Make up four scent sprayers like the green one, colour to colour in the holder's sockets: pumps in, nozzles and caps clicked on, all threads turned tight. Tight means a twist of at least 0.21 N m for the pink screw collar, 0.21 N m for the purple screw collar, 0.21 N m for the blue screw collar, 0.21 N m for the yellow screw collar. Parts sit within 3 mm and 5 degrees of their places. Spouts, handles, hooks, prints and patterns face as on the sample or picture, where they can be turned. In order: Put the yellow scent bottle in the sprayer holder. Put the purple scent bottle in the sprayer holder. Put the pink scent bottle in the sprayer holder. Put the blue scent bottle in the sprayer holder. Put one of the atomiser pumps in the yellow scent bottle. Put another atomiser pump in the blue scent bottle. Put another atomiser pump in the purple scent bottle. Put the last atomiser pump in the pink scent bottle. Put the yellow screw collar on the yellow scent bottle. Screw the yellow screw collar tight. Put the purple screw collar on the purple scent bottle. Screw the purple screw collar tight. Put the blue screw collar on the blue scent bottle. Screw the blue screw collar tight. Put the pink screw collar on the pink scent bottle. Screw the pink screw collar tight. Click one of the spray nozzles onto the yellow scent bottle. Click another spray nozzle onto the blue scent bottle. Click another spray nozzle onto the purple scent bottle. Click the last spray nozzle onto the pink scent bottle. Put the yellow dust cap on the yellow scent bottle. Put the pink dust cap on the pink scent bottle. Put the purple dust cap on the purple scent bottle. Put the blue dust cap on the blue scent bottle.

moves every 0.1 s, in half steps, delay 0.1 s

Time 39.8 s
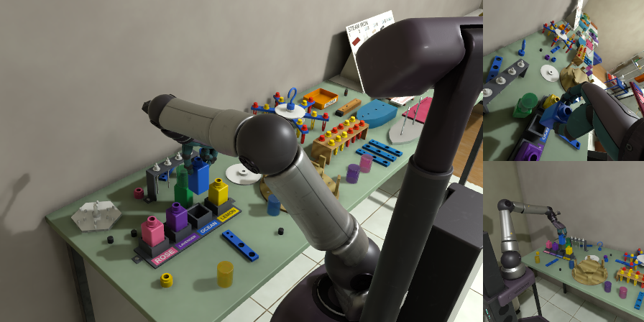C534 R480679496500600500568500573036t515519624i523571626m506571625r490542556l478542551e514600407

R504570491
R504550495
R503528499
hold
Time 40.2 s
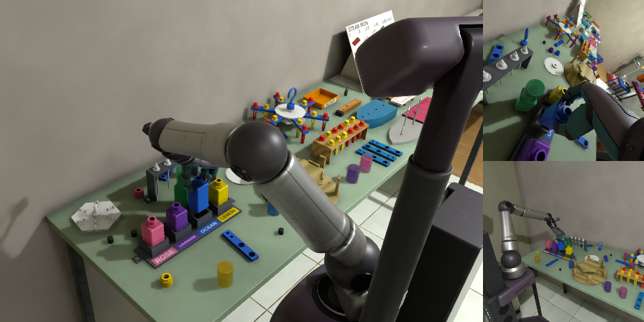C534 R480689495500600500568500573036t515519624i523571626m506571625r490542556l478542551e511602406

hold
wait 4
R504504500
R506510502501500503500
R506522502
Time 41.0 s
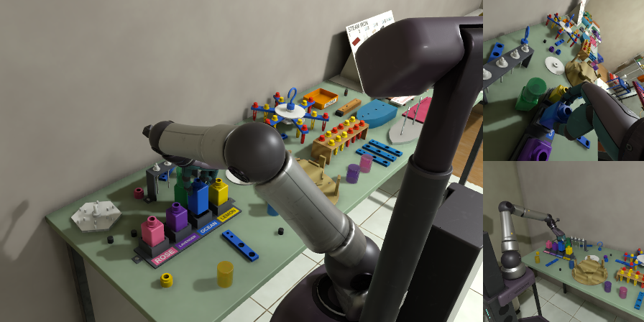C534 R480690495500600500568500573036t515519624i523571626m506571625r490542556l478542551e510603406

R504534502
R502542501501500503500
R502542501
R504536500
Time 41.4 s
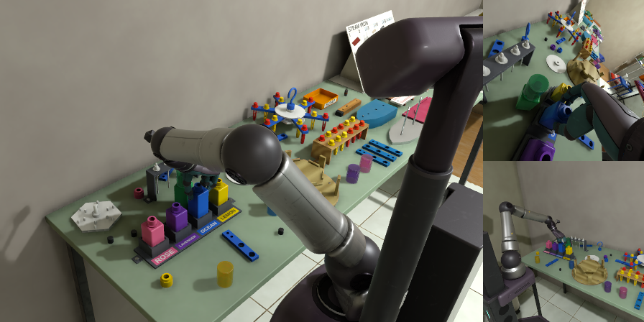C534 R480695495498600501568500573036t515519624i523571626m506571625r490542556l478542551e508605407

R504526500
hold
R502506501
hold
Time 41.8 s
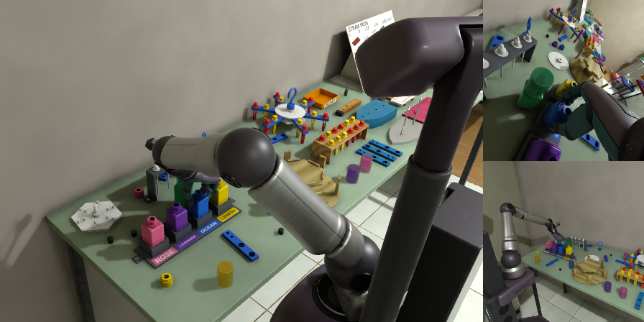C534 R480700495498600501568500573036t515519624i523571626m506571625r490542556l478542551e507606407

hold
hold
R503498499500498500500t501520496i500490498m499491498r500501499
R504498500500496500500t500507499i500497499m500497499r500501500
Rt500499500i500501500m500501500r500499500
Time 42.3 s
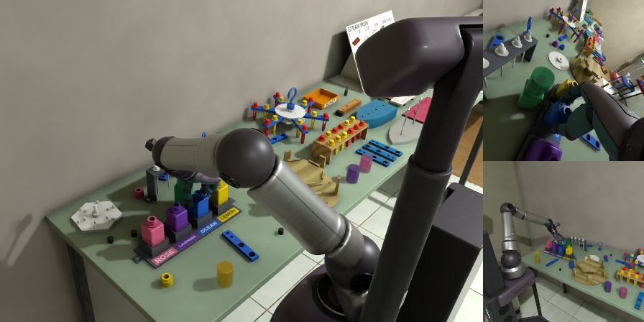C534 R480700495498600501568500574037t515519624i524571626m506571625r490543556l478542551e507606407

Rt500497500i499503500m500503500r500499500
R503490499500500500500t500495500i499505500m500505500
R502478501500504500500t500490500i500514500m500512500r500499504l501498502
R502458501t500493500i500511500m500510500l500499503
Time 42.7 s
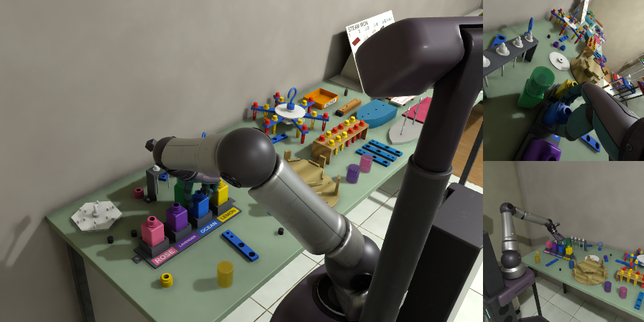C534 R480699495498600501567500574045t515515624i523575626m506575625r490542556l478542551e507605407

R504444502t500496500i500506500r500499508l501498506
R503444499l500499503
R503454499t500501500l501498503
R503472499r500500502l500499503
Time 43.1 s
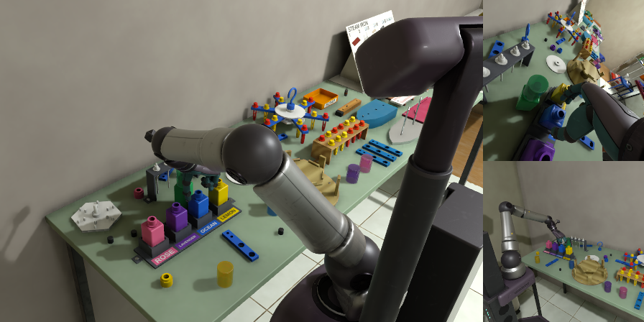C534 R480691495498600501568500573059t515509624i523583626m506584625r490540564l479539556e511602406

hold
R502494501r500500501
hold
hold
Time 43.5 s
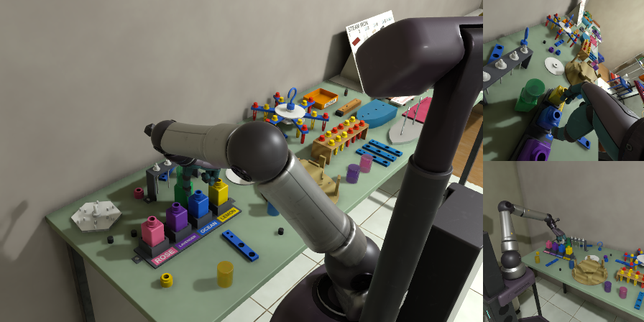C534 R480689495498600501568500573058t515510624i523583626m506584625r490540566l479539559e511602406

hold
Ri500501500m500499500
Rt500495501i498507501m499488496
Rt500487500i495515500m499470481
Rt501481499i494519498m500464462
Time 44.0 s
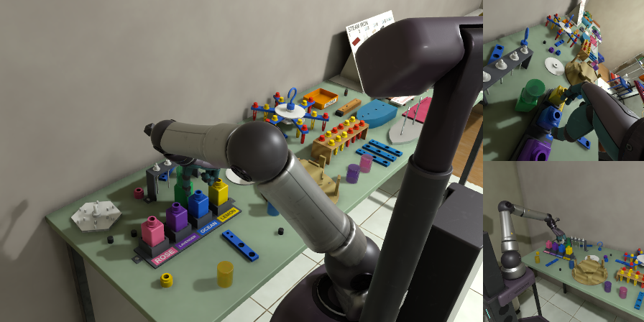C534 R480689495498600501568500573060t514505625i521591627m505570620r490540566l479539559e511602406

Rt501483498i494515497m501473458
hold
hold
Rm500499494
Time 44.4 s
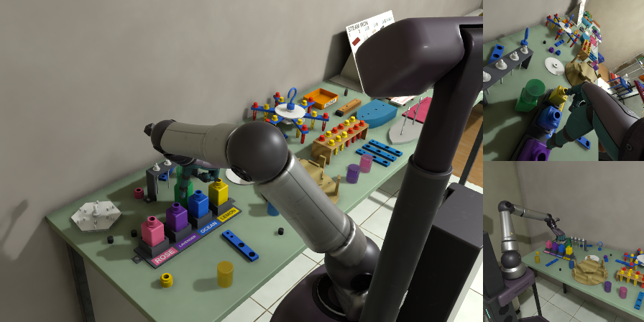C534 R480689495498600501568500573071t515488623i516606624m506543579r490540566l479539559e511602406

Rm500500496
hold
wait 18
R502494501t500510501i500490502
R502488501t500516501i500483502
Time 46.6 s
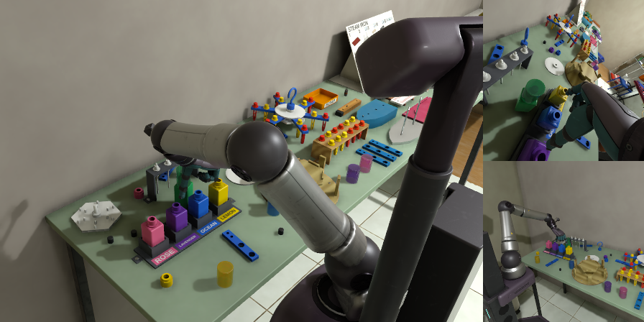C534 R480689495498600501568500573069t515490624i515604624m506543575r490540566l479539559e511602406

R501478503500498500500t500515501i500484501
R498470506500494500500t500512500i500488500
R488462512500488500500t499513500i499489500
R479458519500480500500t499514500i499488500
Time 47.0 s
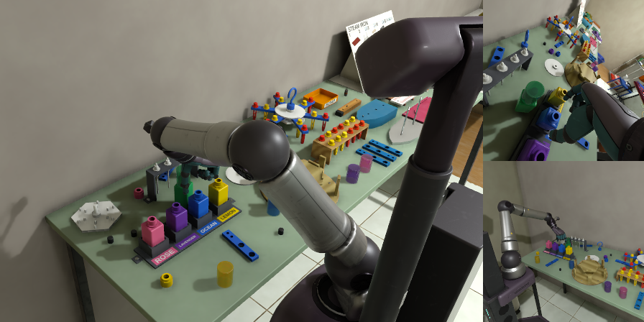C534 R479685496498600501566500575041t515508624i515585626m506543575r490540566l479539559e513601406

R465462531500468500500t500512500i500488500
R455470542500458500500t500510500i500488500
R442480552498448499500t500508500i500488500
R434490559498442499500t500509500i500494500
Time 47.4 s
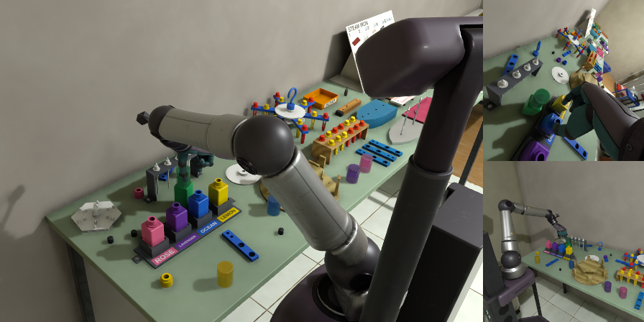C534 R473680501499600501552500585022t515520624i515572626m506543575r490540566l479539559e514600410

R429494561500438500500t500499500
R429498561500436500500t501506499i501491498m500500498r500500499
R432500559502438501500t500503500i500498500m500500499r500500501
R436504556502442501500t501510498i501491498m500500499r500500499
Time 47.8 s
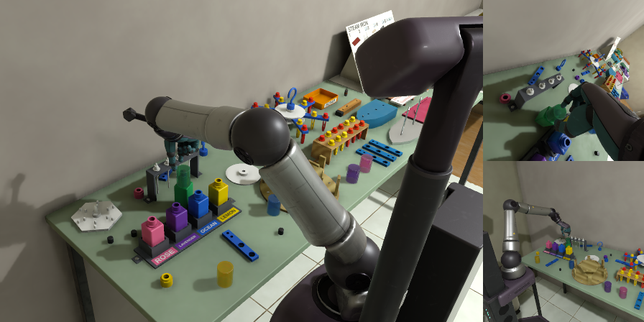C534 R462679511500600499521501598013t515526624i515564625m506543574r490540565l479539559e513601419

R442506552502448501500t500501500i500503500m500500501r500500501
R449510546500454500500i500502500
R458514539499460502500i499505501
R465518531499468502500
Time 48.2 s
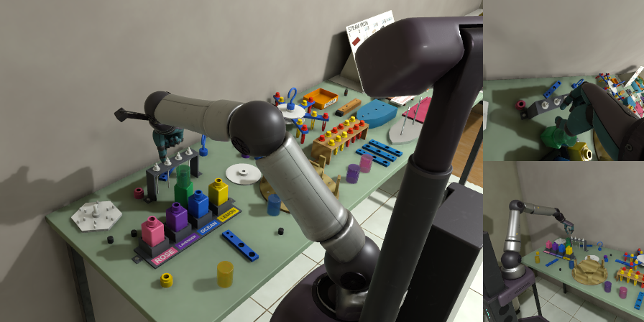C534 R452680519501600499492501600010t515529624i516564625m506543574r490540566l479539559e512603428

R476520522499478502500
R486522514502486501500
R495520507
R498516504
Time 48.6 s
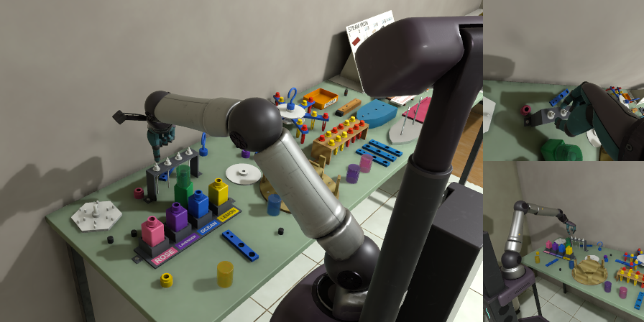C534 R448684523500600500479500598011t515528624i515565625m507543574r490540566l479539559e511605432

R502508501
R502504501499500502500
hold
hold
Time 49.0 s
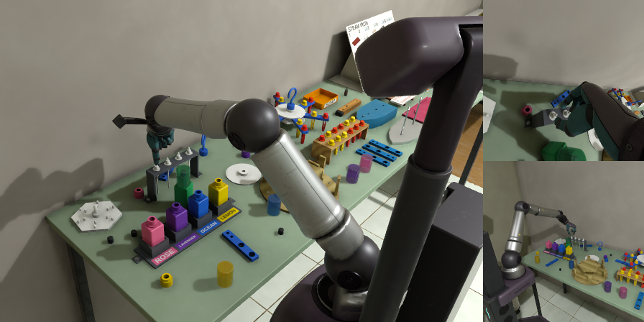C534 R447686523500600500478500598011t515528624i515565625m507543574r490540566l479539559e510605432

hold
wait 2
R504506500
R504516500
R503526499
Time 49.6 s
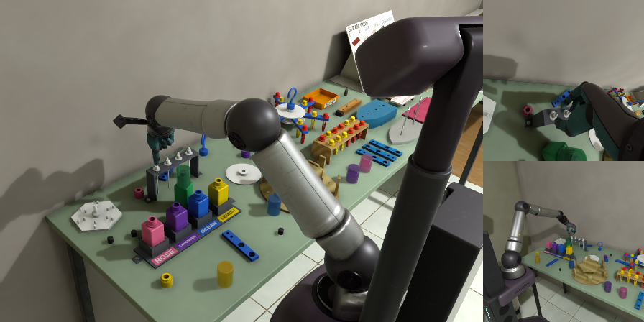C534 R448687523500600500479500598011t515528624i515565625m507543574r490540566l479539559e510605432

R503532499
R502530501
R502522501
R502512501
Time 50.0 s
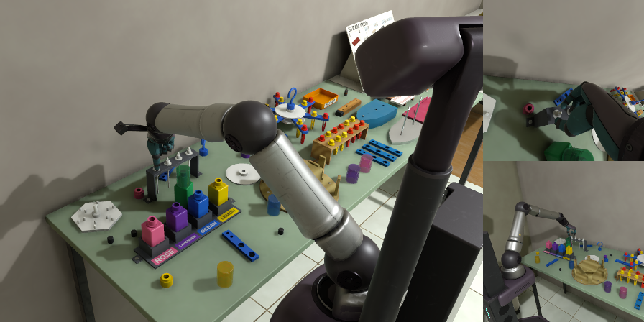C534 R448692523500600499479500598011t515528624i515565625m507543574r490540566l479539559e509607433

hold
hold
hold
Rt500505500i500496500
hold
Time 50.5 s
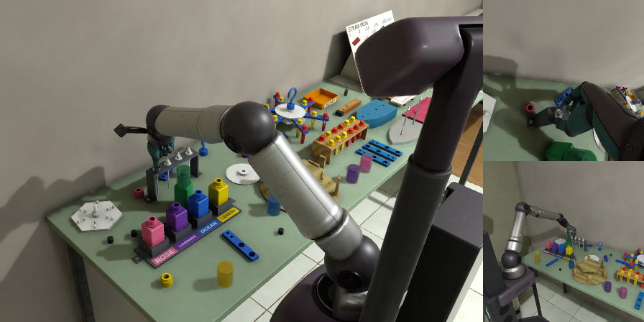C534 R447692523500600500479500598010t515529624i515565625m507543574r490540566l479539559e508607433

Ri501496500
Rt500504500i501495500
Rt500503500
Rt500503500i500496500
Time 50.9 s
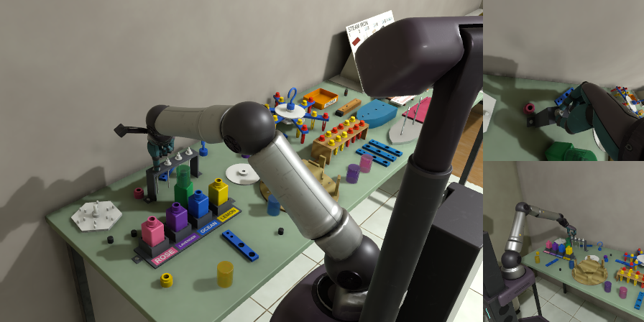C534 R447692523500600500479500598002t515534624i516559626m507543574r490540566l479539559e508607433

Rt499500500i500499500
Rt500504498i500495498m500500499r500500499
R504496500t501508497i501492497m500500497r500500497l501500497
R504486500
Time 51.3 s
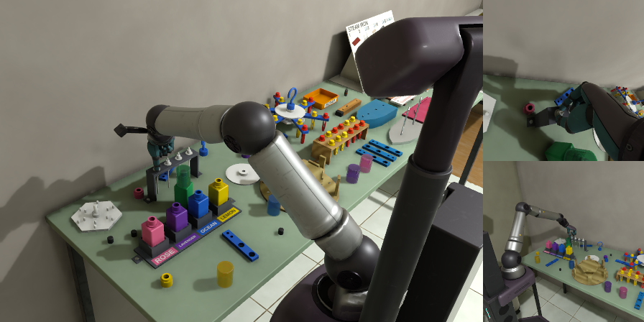C534 R448692523500600500479500598001t515535624i516558625m507544573r490540565l479539558e508607433

R503470499t501508498m500500497r500500497
R503442499i501493498m500500497r500500497l501501497
R502414501m500500497r500500497
R504384502m500500497r500500497
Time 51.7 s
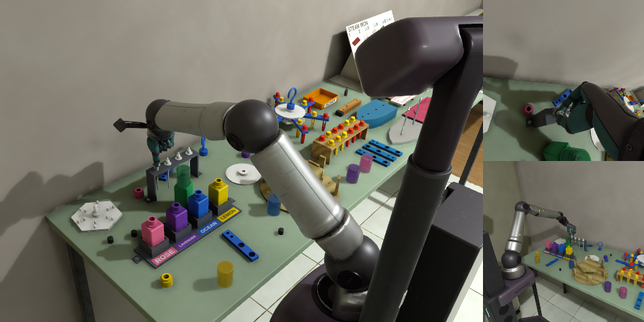C534 R447685523500600500479500598000t515535624i516558625m507544570r490540561l479540555e511605432

R509364499m500500497r500500497l500500498
R527364492
R554378485m500500497r500501497l500500498
R591406475
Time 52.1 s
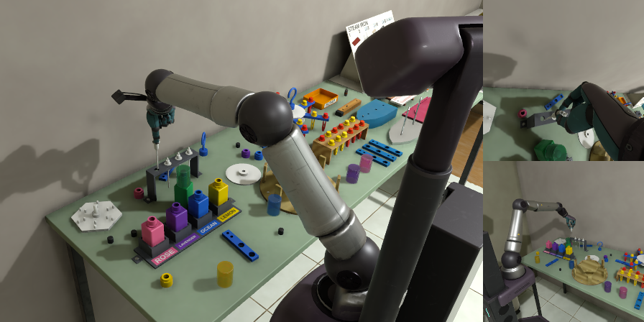C534 R452662522500600500479500598000t515535624i516558625m507544566r491541558l479540552e518599430

R622436466m500500497l500501499
R645464458r499501499
R653486455
R648504457m500501498r499501499l500501499
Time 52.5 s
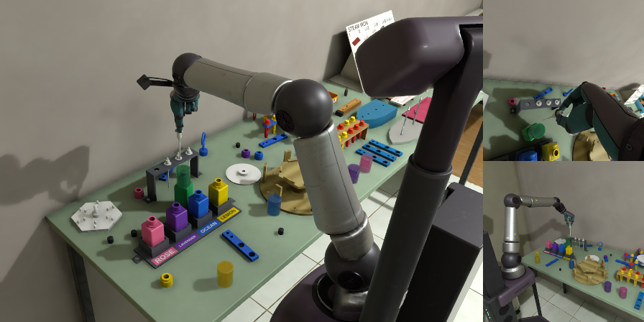C534 R471656516499600500479500598001t515535624i516558625m507544564r490542557l479540552e536588422

R633520460498502499500
R608534469
R581544477
R549544486
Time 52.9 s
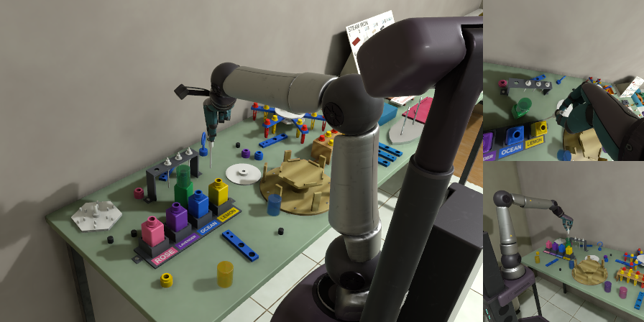C534 R490660511499600499479500598001t515535624i516558625m507545562r490542556l478541551e551584417

R526538494501500498500
R510524496
hold
R503504499
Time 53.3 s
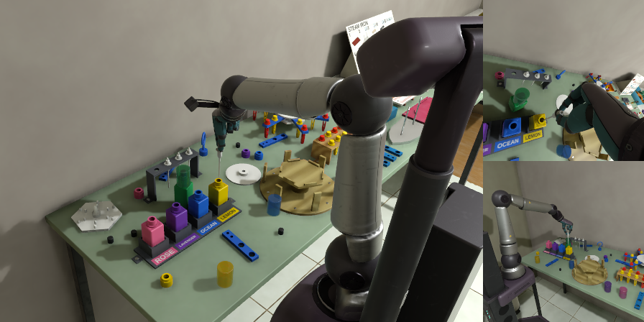C534 R493665510500600500479500598001t515535624i516558625m507545562r490542556l478541551e552584417

hold
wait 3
R500506500501500503500
R498516499503500503500
R501536498503500503500
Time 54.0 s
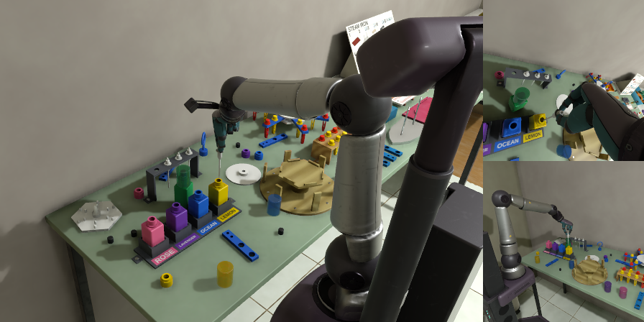C534 R493666510499600500479500598001t515535624i516558625m507545562r490542556l478541551e552584417

R503554497503500503500
R503570497
R503578499
R503576499502500501500
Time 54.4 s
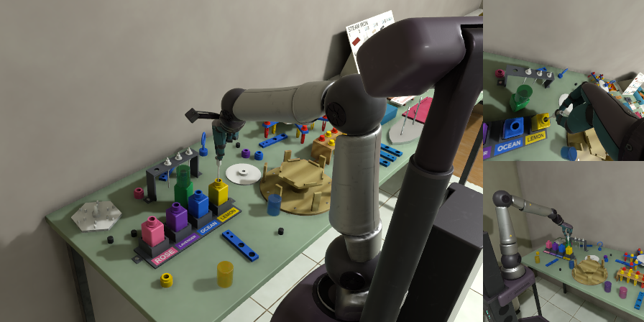C534 R493676510498600501479498598001t515535624i516558625m507545562r490542556l478541551e548585418

R503570499
R503558499
R503548499
R504534500
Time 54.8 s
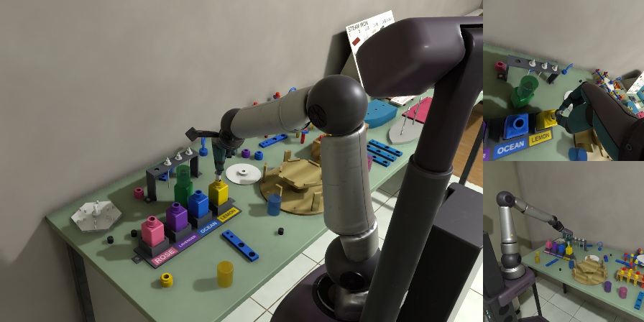C534 R493687510498600502479498598001t515535624i516558625m507545562r490542556l478541551e541587420

R504524500
hold
hold
hold
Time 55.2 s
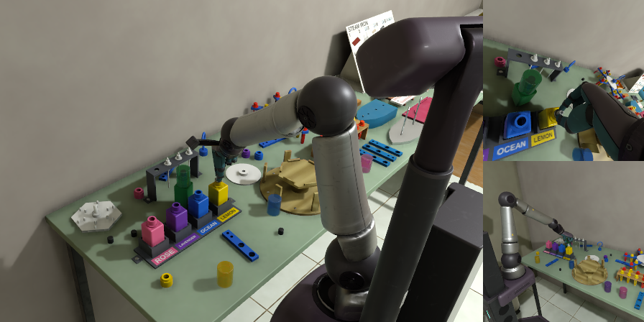C534 R493690510498600502479497598001t515535624i516558625m507545562r490542556l478541551e539587420

hold
R502498501500498500500t501504499i501496499
R502498501500496500500t501500500i500499500
Rt500498500i500502500
R501496498t500496500i499504500
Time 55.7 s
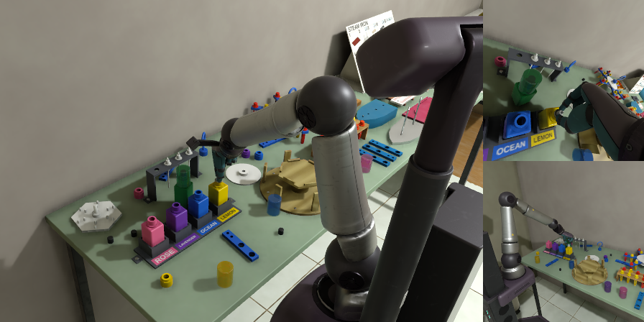C534 R493690510498600502478498597003t515534624i516559625m507545562r490542556l478541551e540587421

R501488498500502500500t500494500i499507500m500500502r500499502l500499501
R499474502i499506500m500499507r501497503l500498505
R491458516t500497500m500499505r500499506
R478446536i500501500m499499507
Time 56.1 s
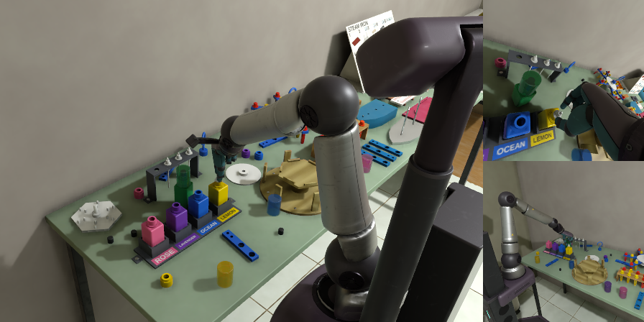C534 R492687510498600502479497598011t515529624i515566625m507544567r490540560l478539555e541587420

R460448566498500499500m499500505r500500503
R442458593m500500505r500500502l501500502
R427474613496500498500m500500502r500500502
R422488621m500500502r500500502
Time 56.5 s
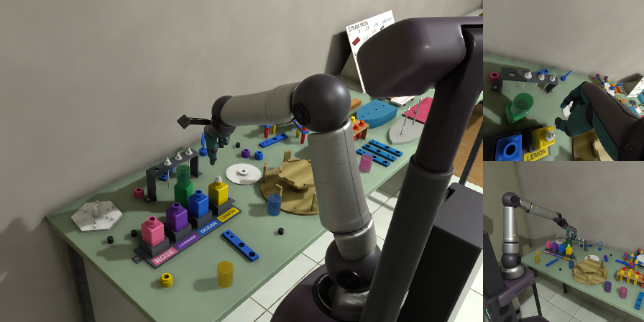C534 R482679526499600501479499598011t515528624i515566626m506543572r490540564l479539557e535590428

R424500616m500500502r500500502l500500502
R433510604r500500502
R446518584500498500500l500500502
R460526566
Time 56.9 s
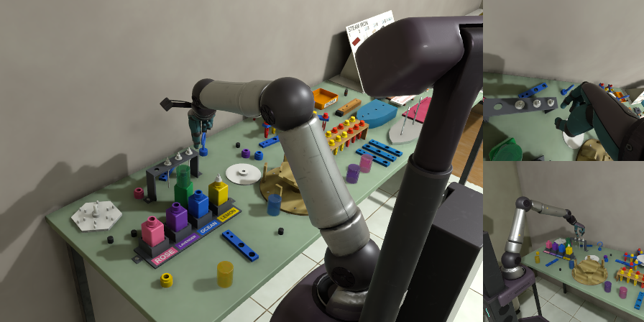C534 R472681541500600500479500598011t515528624i515566626m507543574r490540566l478539559e524599442

R475530539
R489528521
R497518507
hold
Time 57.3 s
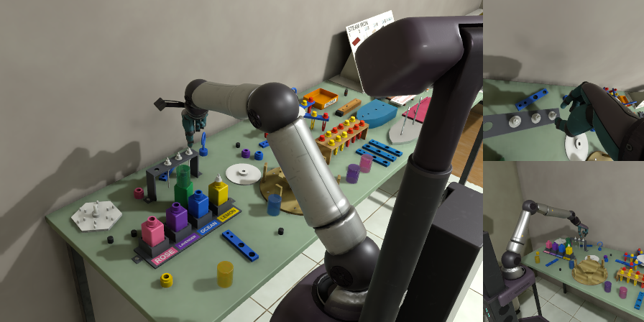C534 R469685546500600500478500598011t515528624i515566626m507543574r490540566l478539560e520604447

hold
hold
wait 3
R503508499
R503518499498502499500
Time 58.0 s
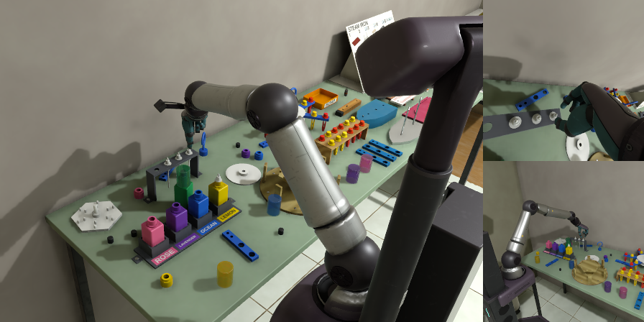C534 R469686546500600500478500598011t515528624i515566626m507543574r490540566l478539560e520604447

R503528499
R501532498
R501528498
R503522499
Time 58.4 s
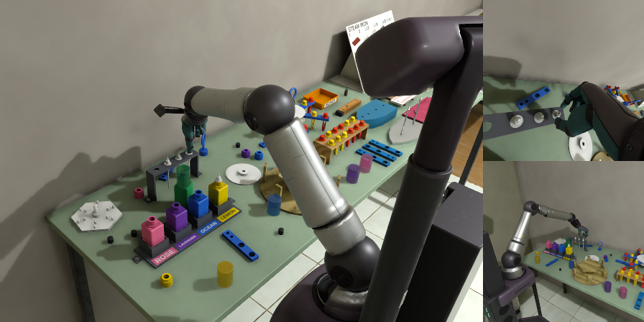C534 R469691546500600499479501598011t515528624i515566626m507543574r490540566l478539560e518605448

hold
hold
hold
hold
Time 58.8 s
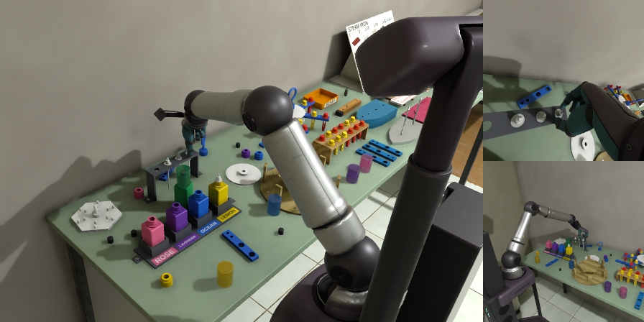C534 R469692546500600499479501598011t515528624i515566626m507543574r490540566l478539560e518606449

Rt500504501i500495500
hold
Rt500504500i500494500
Rt500506500i501494500
Rt500506500i501494500
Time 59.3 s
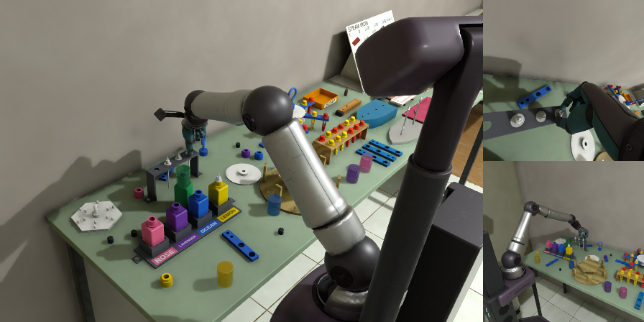C534 R469692546500600499479501598003t515533625i516559626m507543574r490540566l478539560e518606449

Ri501494500
Rt500503499i500496499
Rt501507497i501492497m500500498r500500498l501500498
Rt501509496i502491496m500500497r500500497
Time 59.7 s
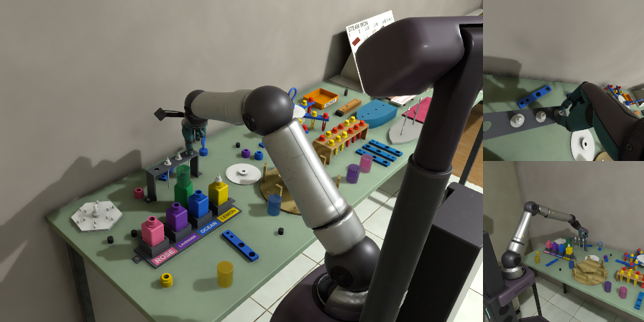C534 R469692546500600499479501598001t515534625i516557626m507544573r490540565l479539559e518606449

R500486500t501511497i502490497l501500497
R500468500t501511497i502490497m500500497r500500497l501500497
R502436501m500500497r500500497
R503410499i501489496m500500497l500500498
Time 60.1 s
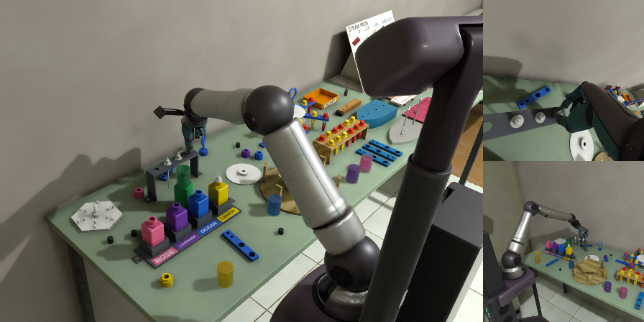C534 R469689546500600499479501598000t514535624i517557626m507544570r490540562l479539556e519605448

R503380499m500500497r500500497l500500498
R504364491
R509366469499498502500t502510497m500500497r500501497l500501498
R515386437500496500500
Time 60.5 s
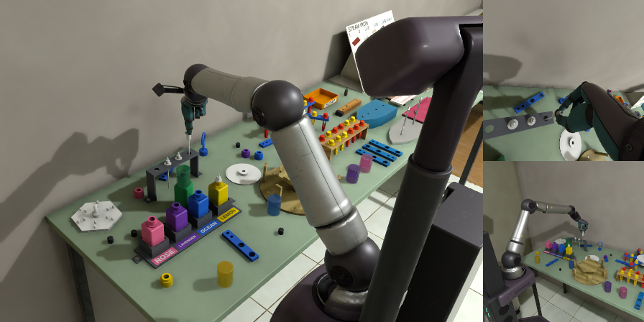C534 R469669545500600499479501598000t514535624i516557626m507544567r490540559l479540553e524600444

R523416397500496500500m500500497r500501498l500501498
R532444366500494500500
R535468348500494500500
R538488340500494500500m500501498r499501499l500501499
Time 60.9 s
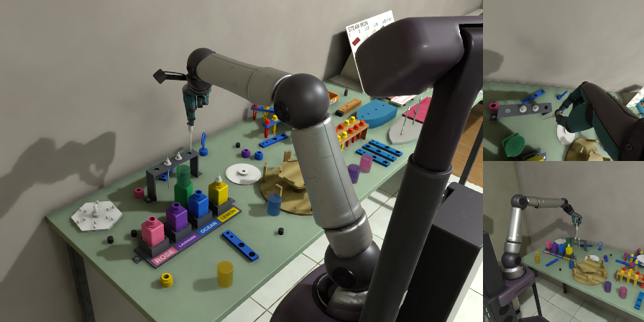C534 R474657523500600500476500597000t515535624i516557626m507544564r490541557l478541552e535590430

R538504347498494499500
R533516358498494499500
R529528382t503510497r500502499
R522538410498496499500
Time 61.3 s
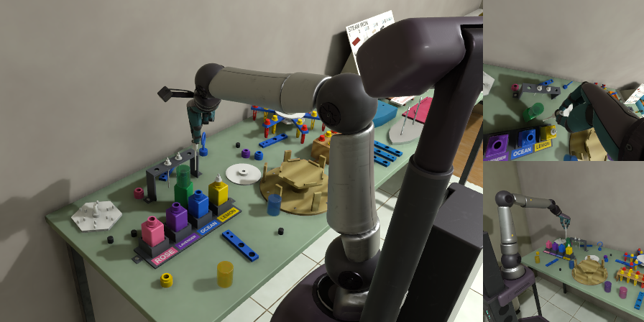C534 R479660501500600500473500596001t515535625i516557626m507545563r490543556l478541551e551584417

R515540443
R508536471
R505524489
hold
